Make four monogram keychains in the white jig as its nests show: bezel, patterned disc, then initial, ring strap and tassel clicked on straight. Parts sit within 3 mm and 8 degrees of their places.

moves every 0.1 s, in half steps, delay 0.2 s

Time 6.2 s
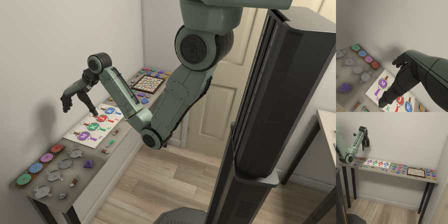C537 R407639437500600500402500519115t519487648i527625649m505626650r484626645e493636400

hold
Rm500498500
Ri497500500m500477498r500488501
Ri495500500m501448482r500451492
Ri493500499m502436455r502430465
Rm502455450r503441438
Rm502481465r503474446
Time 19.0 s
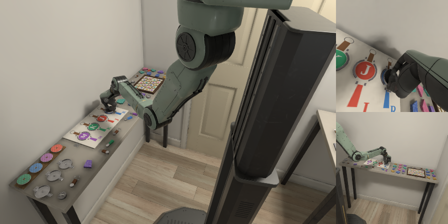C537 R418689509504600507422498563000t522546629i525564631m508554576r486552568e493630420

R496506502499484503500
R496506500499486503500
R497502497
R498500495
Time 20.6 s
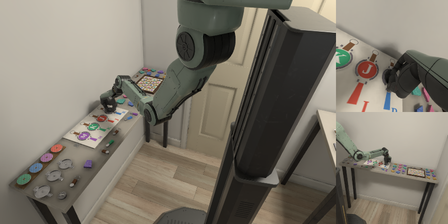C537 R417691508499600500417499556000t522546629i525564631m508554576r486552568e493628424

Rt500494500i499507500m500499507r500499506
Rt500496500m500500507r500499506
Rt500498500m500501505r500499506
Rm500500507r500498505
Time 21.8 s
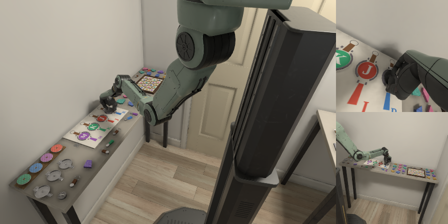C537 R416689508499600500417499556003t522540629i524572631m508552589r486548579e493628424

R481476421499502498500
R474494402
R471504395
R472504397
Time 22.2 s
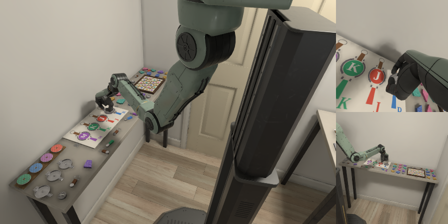C537 R413683495499600501418499557004t522539629i524573631m508552589r486548579e495632416

R474504396498502501500
R475504393
R473504394
R472504397499500498500
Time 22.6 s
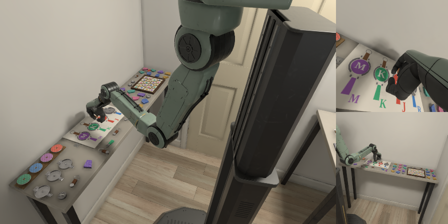C537 R408684472499600500418499558004t522539629i524573631m508552589r486548579e499637403

R474504396499502498500
R474504396
R474504396
R472502397498500501500
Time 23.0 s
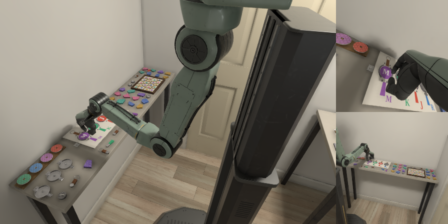C537 R402684451500600501419499559004t522539629i524573631m508552589r486548579e502640392

R474504396
R472504397498502501500
R476504406
R480502419
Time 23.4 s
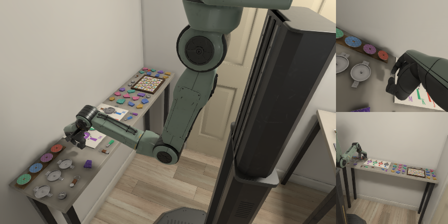C537 R396685425500600501419499559004t522539629i524573631m508552589r486548579e504641386

R486502443
R491502465
R495500483
hold
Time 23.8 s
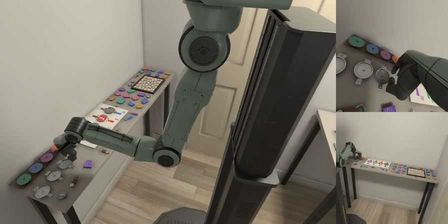C537 R392686410500600501420499560004t522539629i524573631m508552589r486548579e504641383

R500500500
hold
hold
R500498500
Re496514500
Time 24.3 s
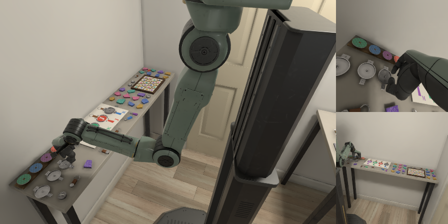C537 R392686408500600500420500560004t522539629i524573631m508552589r486548579e503641382

Re494528501
Re492532501
Re492528501
R501500502e492524501
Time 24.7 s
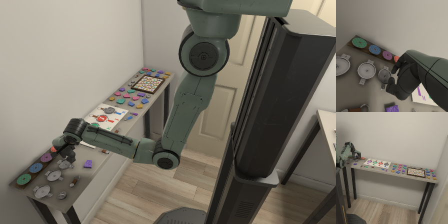C537 R392686408500600500420500560004t522539629i524573631m508552589r486548579e503644382

Re494516501
R500500500
hold
hold
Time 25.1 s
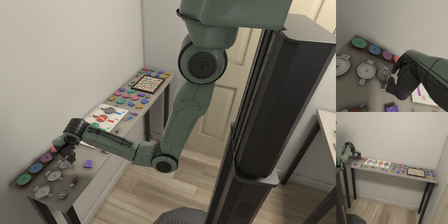C537 R392686409499600500420500560004t522539629i524573631m508552589r486548579e502649383

hold
hold
R501502502
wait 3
R497506497
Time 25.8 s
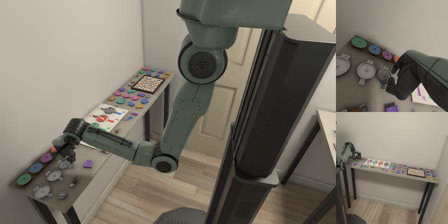C537 R392686409500600500420500560004t522539629i524573631m508552589r486548579e502649383

R491514495499500498500
R484524494
R482530495
R489528496
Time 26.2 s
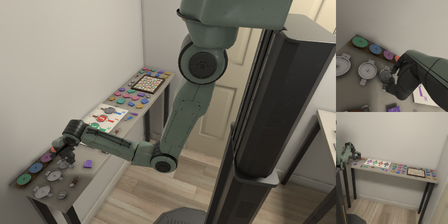C537 R391688408500600500420500560004t522539629i524573631m508552589r486548579e501649383

R497520497
R500510500
hold
hold
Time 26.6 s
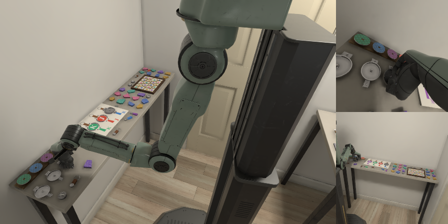C537 R388693407500600500420501560004t522539629i524573631m508552589r486548579e500649383

Rt500502500i500498500
Rt500505500i500495500
Rt500505500
Rt500504500i501495500
Rt500503500i501495500
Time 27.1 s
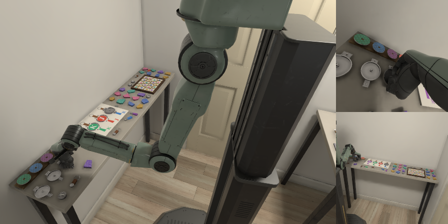C537 R389693407500600500420500560001t522541629i524571631m508552589r486548579e500649383

Rt500503500i501495500
Rt500504500i500496500
Rt500501498i500498498
Rt501504497i501496497m500500497r500501497
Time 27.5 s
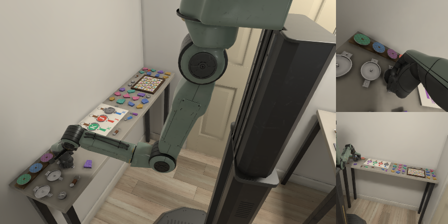C537 R389693407500600500420500560000t522545630i525565632m508552589r486548579e500649383

Rt501506496i501495496m500500496r500500496
hold
Ri501494497m500500496r500500497
Rm500500496r500500497
